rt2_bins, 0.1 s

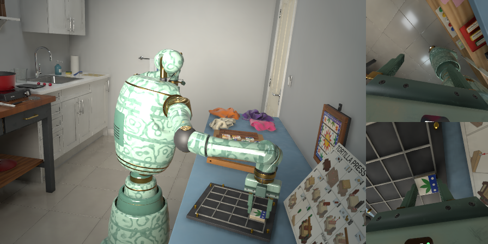R 158 -763 34, 0 0 -100, 66 -75 0, 49. L 320 339 166, 0 0 -100, 0 -100 0, 110. Base. Camera -489 -1419 569, 44 86 -26, 90 -44 7

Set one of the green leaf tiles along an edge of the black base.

0 128 128 128 128 128 128 164 128 128 128 128 128 128 0 128 128 128
